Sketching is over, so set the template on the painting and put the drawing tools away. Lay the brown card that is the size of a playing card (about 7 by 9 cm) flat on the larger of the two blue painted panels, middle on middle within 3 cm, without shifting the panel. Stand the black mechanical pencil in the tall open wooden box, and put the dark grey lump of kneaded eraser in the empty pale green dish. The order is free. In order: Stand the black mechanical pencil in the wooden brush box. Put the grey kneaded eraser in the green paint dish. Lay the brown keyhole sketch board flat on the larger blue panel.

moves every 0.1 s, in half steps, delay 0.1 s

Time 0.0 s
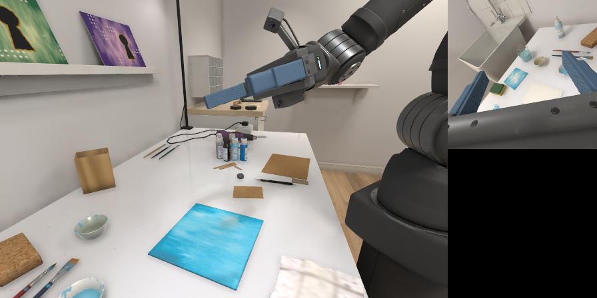C520 R501506322417521449454525586110

hold
R501502514502502500500
R504506538503506497460
R508512566507512494460
R511520588509516494460
R516530601510518492500
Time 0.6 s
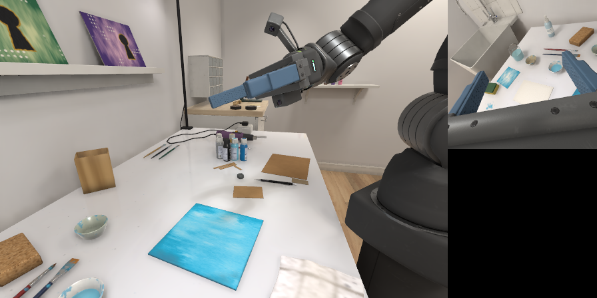C520 R502509334414526456461522589109

R522540608510520492460
R529550604510522490460
R534556599510520490463
R539562596510520490500
R541564591510520490500
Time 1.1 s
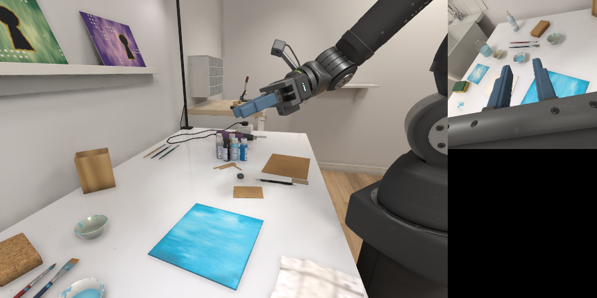C520 R510521360410536474479516596031

R544568589510522488500
R545570584510520488500
R549572581509520486500
R552574579507520486500
R555574574507518486500
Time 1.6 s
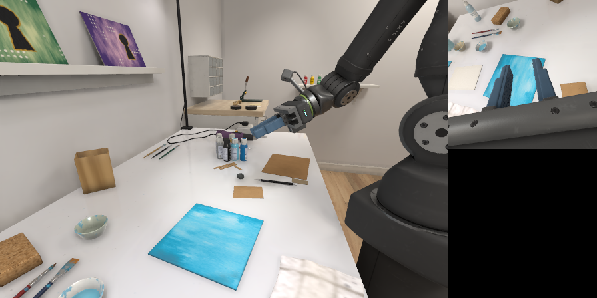C520 R522539382412546493497510599031

R557576572507518486500
R561578571507520486500
R562576566505520487500
R564578568505520485500
R567578565503518485500
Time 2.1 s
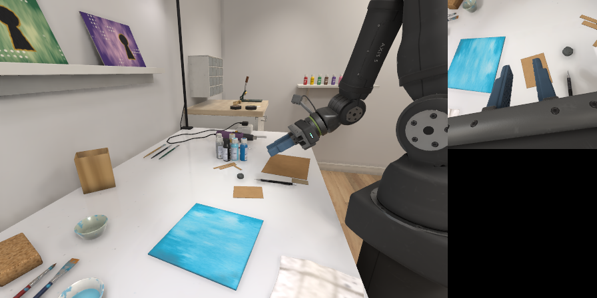C520 R537558400418556510515504599031

R568574559503518485500
R566568551503516487500
R554556541501514487500
R541542530500510492500
R524522515501506494500
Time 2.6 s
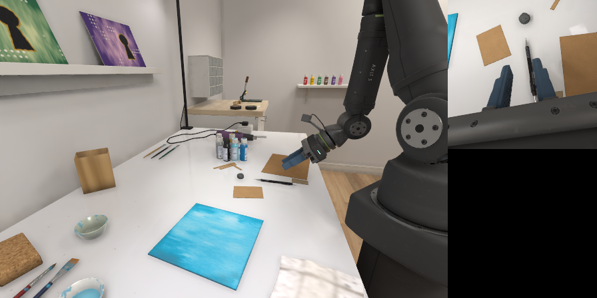C520 R552574413425563520527501596031

R512510508
hold
hold
R498502500
R492514500
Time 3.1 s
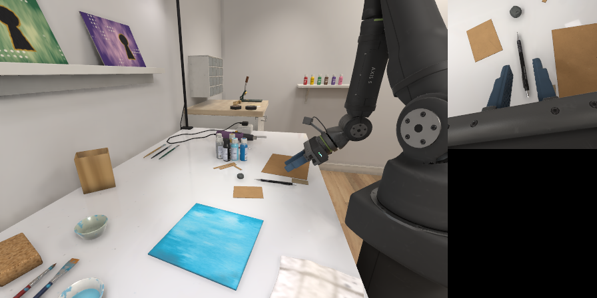C520 R553575414427564521528500596031

R484528501500502500500
R478540501
R474546502
R480542502
R486536501
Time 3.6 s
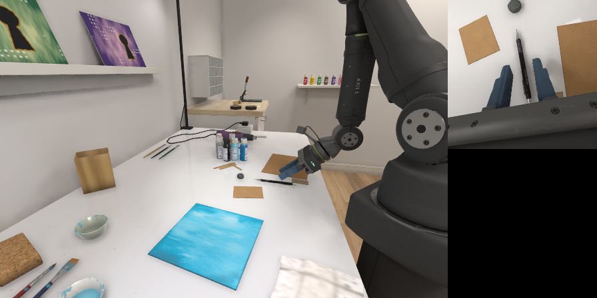C520 R548585414427564522529500596031

R494524499
R496518501
R500510500
hold
hold
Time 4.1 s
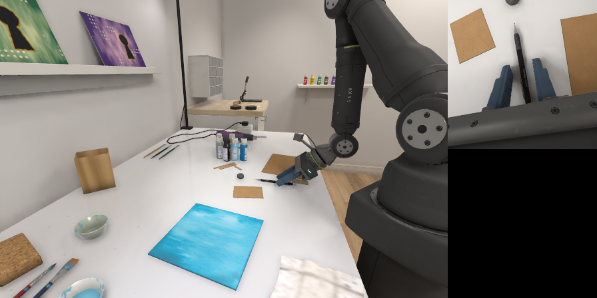C520 R547589414427564522529500596031

R498502500500500500468
hold
hold
hold
hold
hold
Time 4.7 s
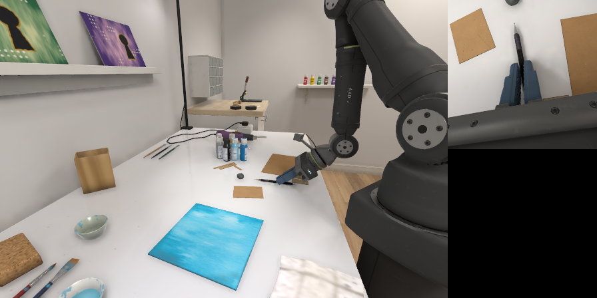C520 R547589414427564522529500596007

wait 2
R498480500
R494456499502498502500
R481438496507486505500
R464434496511474506500
R456434493514466507500
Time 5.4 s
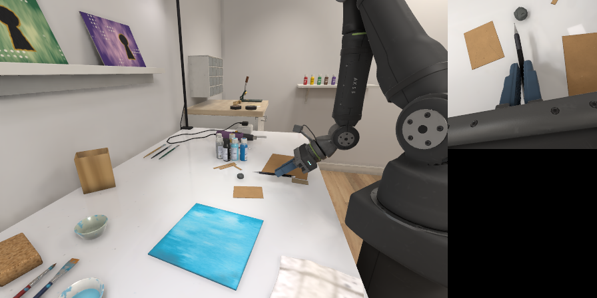C520 R543578413423562518520496598007

R455438491516466507500
R455442491515464505500
R451446492517464504500
R451454490517464502500
R449458491516464500500
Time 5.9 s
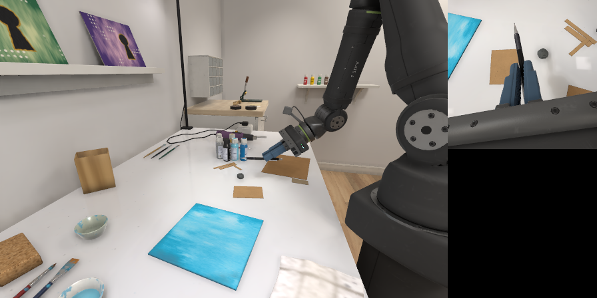C520 R531563411418557502489482598007

R449460491516464499500
R449462493516462499500
R451466492516464499500
R449468491516464499500
R449470491516464497500
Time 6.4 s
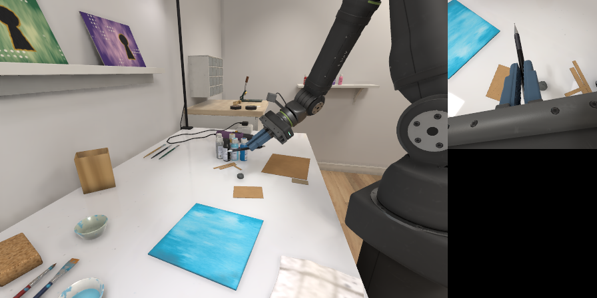C520 R518554408422560484458469585007

R447472491518464496500
R445472492519464494500
R445474492519466494500
R443476494519468494500
R443476494519468494500
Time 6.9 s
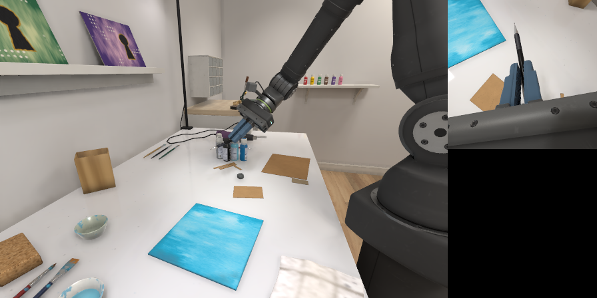C520 R503547406432568471433459562007

R441478494521468493500
R439478493521468493500
R439480493523468491500
R438480495523470491500
R434482496525472491500
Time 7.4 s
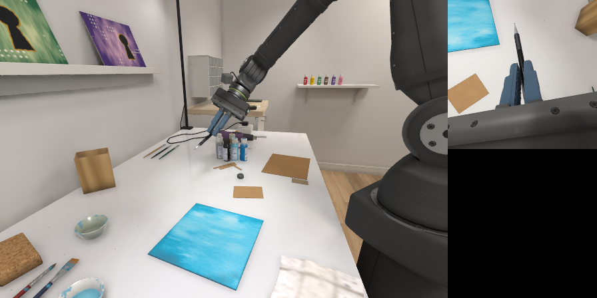C520 R488542404447578468416456531007

R432482497525472492500
R430482497527472492500
R428484497529474492500
R426486498531476491500
R424486498531476491500
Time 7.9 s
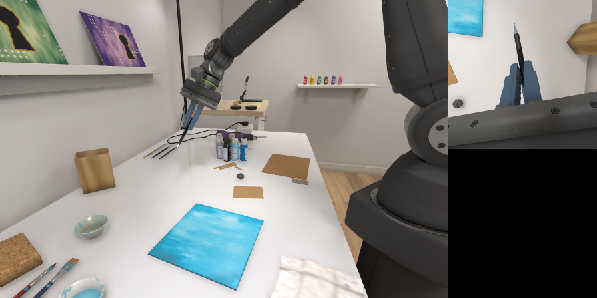C520 R469537403460589478409459499007

R420486499531478493500
R418486500531480493500
R416488500534482495500
R412488499536482494500
R412490501536484496500
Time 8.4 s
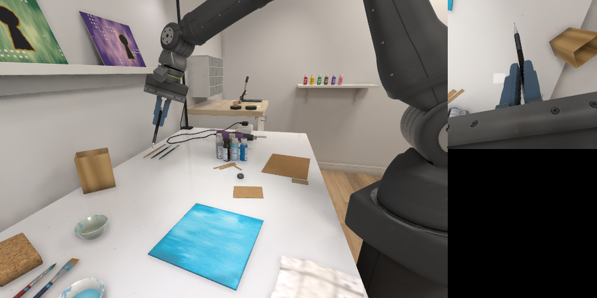C520 R448534403468595498409469471007

R410492501536486498500
R406494502539486500500
R402496501539488500500
R404500501539490502500
R404502501539492502500
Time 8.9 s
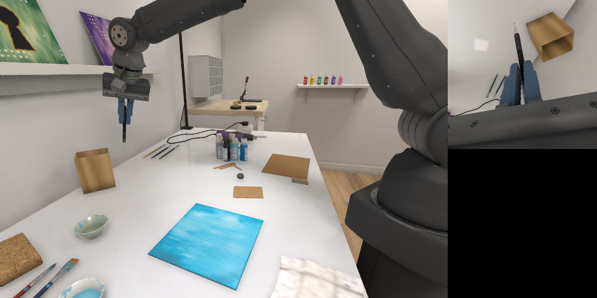C520 R423532403468591526413483453007

R406502500538492504500
R416504500534494505500
R434504500526496505500
R455504502517496504500
R478502503509498502500
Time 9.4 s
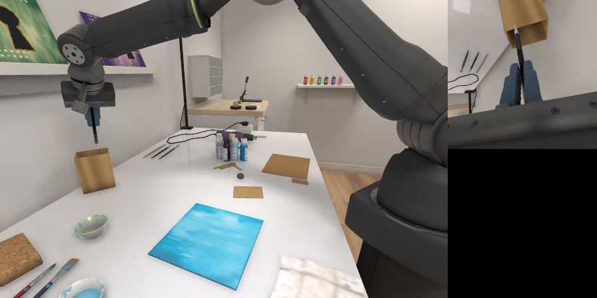C520 R404533402464580547416494446007

R492500502504500501500
hold
hold
R490504519
R476506538
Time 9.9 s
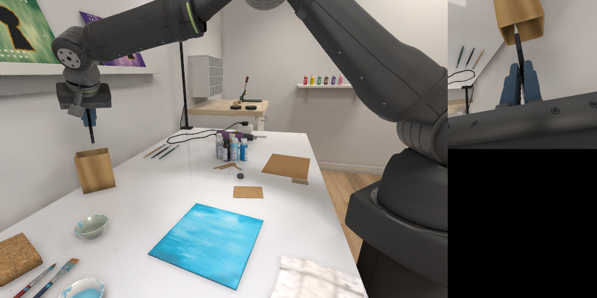C520 R402533404463579549416495445007

R460510562
R454512571
R462540562
R477564536
R488582513
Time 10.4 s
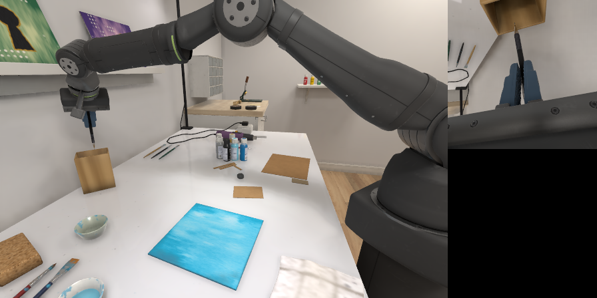C520 R393541417464580548416495446007

R497586505
R500586500
R502580500
R500562500
R500548500
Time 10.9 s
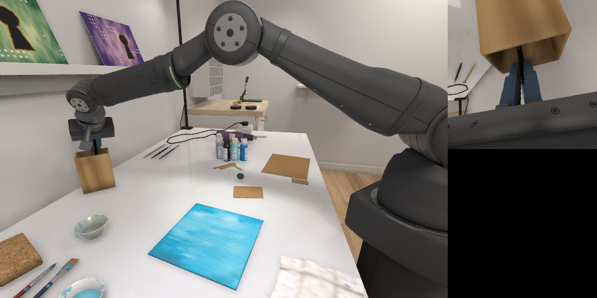C520 R393562418463579549416495445007

R500536500
R502530500500498500510
R502518500500500500507
R500504500500500500500
hold
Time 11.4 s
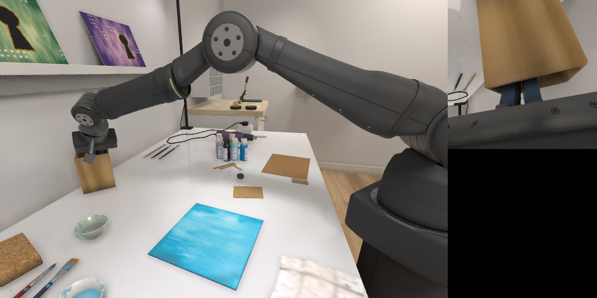C520 R393568418463579549417495445017

hold
hold
hold
hold
hold
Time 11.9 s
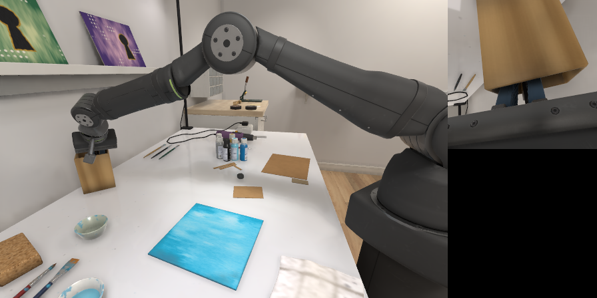C520 R393568418463579549417495445014

hold
R503478497
R508454492
R520430489496502501500
R533430491492506502538
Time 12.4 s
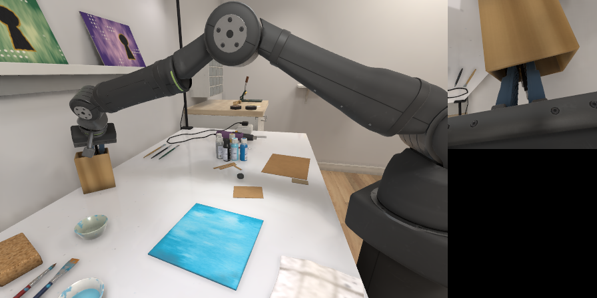C520 R395560417463580548416494445014

R553442497485514505500
R570466501477522507500
R579488505471526508500
R581498505471526508500
R583504506471526508500
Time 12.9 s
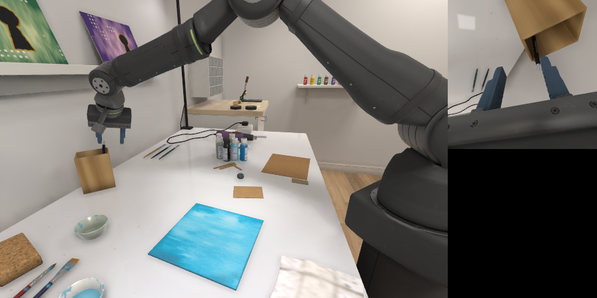C520 R412551417465586538409479464052

R580508503471524508500
R585510506471524508500
R581512505471524508500
R579514505471526508500
R581514505471526508500
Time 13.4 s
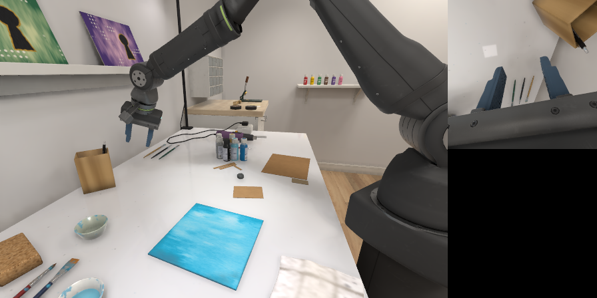C520 R433554419465591523406466492052

R580516503471524508500
R579516505471524508500
R579518505471526508500
R579518505471526508500
R579518505471524508500
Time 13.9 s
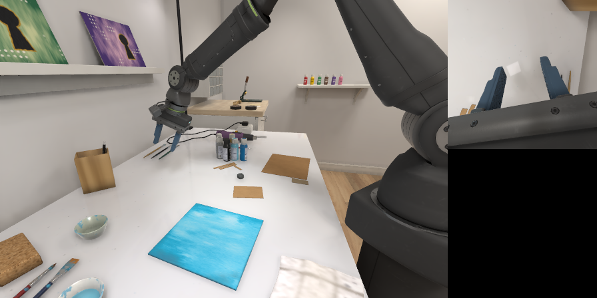C520 R454558420461592508411460523052

R577518506471524508500
R577518506471526508500
R575520504471524508500
R577520504472524510500
R577520506474524510500
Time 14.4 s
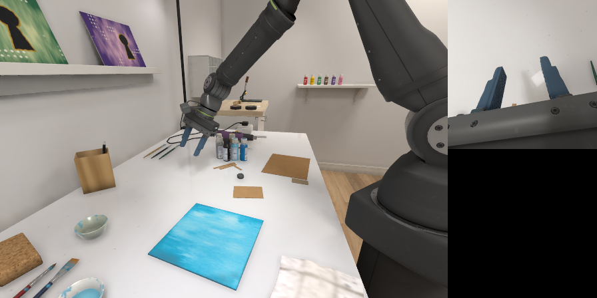C520 R474563422454588493423463552052

R575518506473524508500
R577520506471526508500
R577520506471526508500
R575520506471524508500
R575518506471524508500
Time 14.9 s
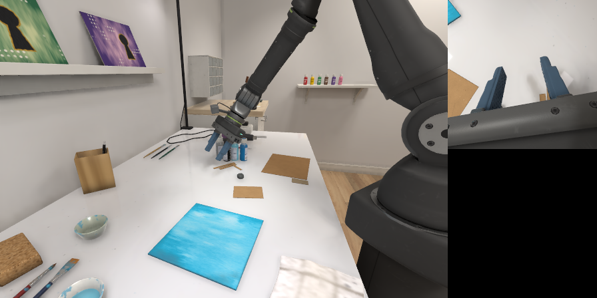C520 R494568424444581483440474576052

R575518506472524510500
R577520508472524510500
R575520508473524508500
R571518507475524508500
R563516507477520507500
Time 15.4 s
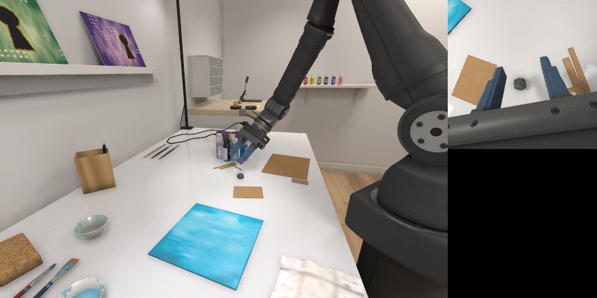C520 R514573426433571478460491591052

R548512506481516506500
R533508503486512503500
R519504502492506502500
hold
hold
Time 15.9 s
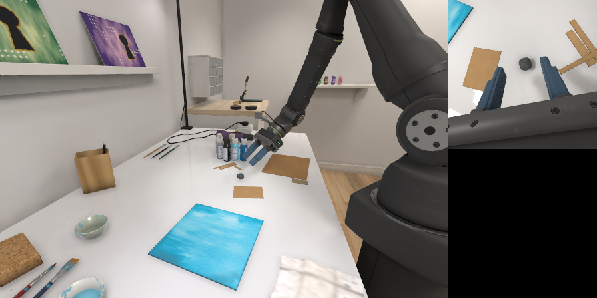C520 R522575427429567477469500595052

hold
R487516495
R474532491
R467546491
R469548490
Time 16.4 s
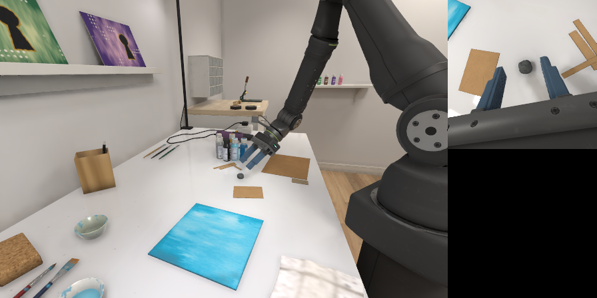C520 R517580425429567476469500595052

R478544493
R489534496
R498520500
R500508500
hold
